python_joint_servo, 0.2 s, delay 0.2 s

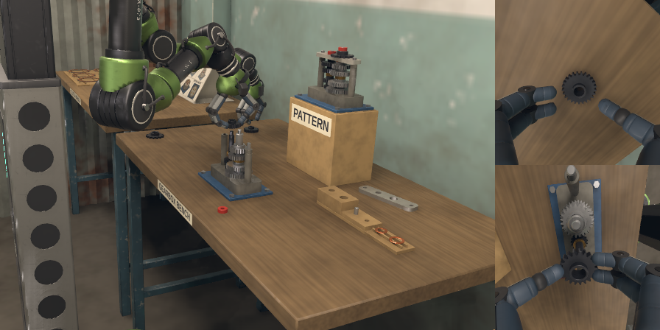R joints -37 -14 127 -24 -80 -146, 374 -55 154, 1 -1 -100, -100 0 -1, 32, tips 0 -25 128, 12 25 130, -12 24 131. L joints 14 24 61 -12 -47 -161, 654 383 36, 0 -1 -100, 88 47 0, 50, tips 0 34 131, 12 -33 132, -12 -33 132. Torso joints 761. Base. Camera -224 -1330 529, 43 84 -32, 90 -44 3
right.servo_j([-0.651, -0.247, 2.213, -0.417, -1.389, -2.542])
right.gripper.move(0.032)
right.move_thumb(0.000, -0.025, 0.128)
right.move_index(0.012, 0.025, 0.130)
right.move_middle(-0.012, 0.024, 0.131)
left.servo_j([0.248, 0.422, 1.066, -0.204, -0.817, -2.816])
left.gripper.move(0.050)
left.move_thumb(0.000, 0.034, 0.131)
left.move_index(0.012, -0.033, 0.132)
left.move_middle(-0.012, -0.033, 0.132)
torso.move(0.761)
base.move(0.000, 0.000, 0.000)

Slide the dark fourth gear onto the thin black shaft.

right.servo_j([-0.650, -0.249, 2.207, -0.404, -1.385, -2.540])
right.gripper.move(0.018)
right.move_thumb(0.000, -0.015, 0.125)
right.move_index(0.012, 0.016, 0.127)
right.move_middle(-0.012, 0.015, 0.127)
left.servo_j([0.253, 0.432, 1.045, -0.209, -0.801, -2.813])
